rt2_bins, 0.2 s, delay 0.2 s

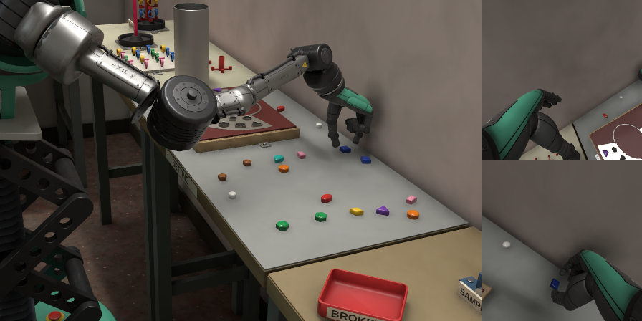R 681 -223 28, 2 1 -100, 100 -1 2, 19, tips 15 23 125, 15 71 126, 6 44 74, -10 40 66, -22 39 60. L 587 119 370, 0 0 -100, -100 0 0, 96, tips 15 12 123, 21 -106 124, 4 -106 125, -13 -107 122, -28 -104 102. Base. Camera -35 -1288 563, 37 83 -42, 92 -39 3

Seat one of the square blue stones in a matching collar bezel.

0 128 128 125 128 128 130 239 128 130 128 129 124 128 128 128 128 128 128 128 128 128 128 128 128 128 128 128 128 0 128 128 128 128 128 128 128 128 128 128 128 128 128 128 128 128 128 128
